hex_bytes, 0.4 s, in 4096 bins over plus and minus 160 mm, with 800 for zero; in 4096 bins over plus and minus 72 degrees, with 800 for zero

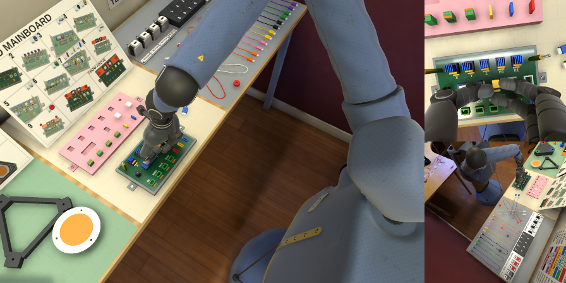R -135 850 488, -13 99 10, 68 2 74, 0, tips 0 -14 158, 15 15 160, -15 3 156. Base. Camera 1618, 2 85 52, 100 -3 0

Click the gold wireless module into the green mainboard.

8017FF80E81A800805FFF80081E7E980080F822800800800800800800
